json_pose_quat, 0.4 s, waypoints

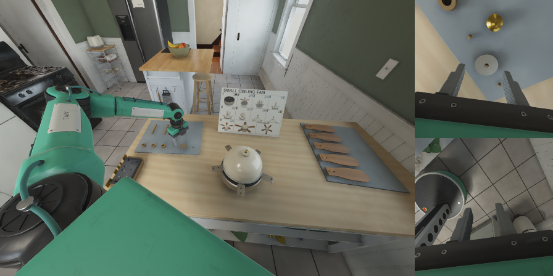R 241 -563 301, 0 0 -100, -2 -100 0, 38. L 545 471 74, 0 0 -100, 98 -22 0, 62. Base. Head 30 45. Camera 123 40 678, 61 35 -71, 50 -87 0
{"right": {"position": [0.241, -0.563, 0.301], "rotation": [0.001, 1.000, -0.009, 0.002], "gripper": 0.038}, "left": {"position": [0.545, 0.471, 0.074], "rotation": [0.002, 0.780, 0.626, 0.000], "gripper": 0.062}, "base": [0.000, 0.000, 0.000], "head": [0.522, 0.786]}

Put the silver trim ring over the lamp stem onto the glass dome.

{"left": {"position": [0.550, 0.465, 0.026], "rotation": [-0.002, 0.768, 0.641, -0.001]}}
